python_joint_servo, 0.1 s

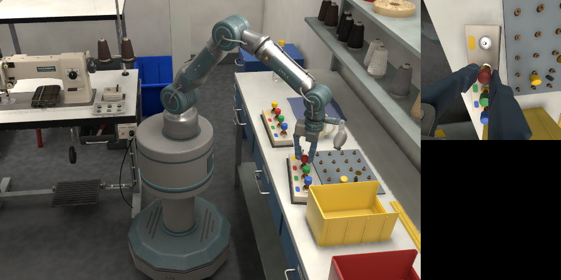R joints 28 31 88 0 60 75, 553 -278 85, 0 0 -100, 97 -23 0, 25. Torso joints 14. Camera 357 -1580 1025, -10 82 -56, 99 12 0
arm.servo_j([0.489, 0.546, 1.543, 0.003, 1.050, 1.314])
arm.gripper.move(0.025)
torso.move(0.014)

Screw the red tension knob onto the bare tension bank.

arm.servo_j([0.497, 0.550, 1.538, -0.010, 1.056, 1.793])
arm.gripper.move(0.017)
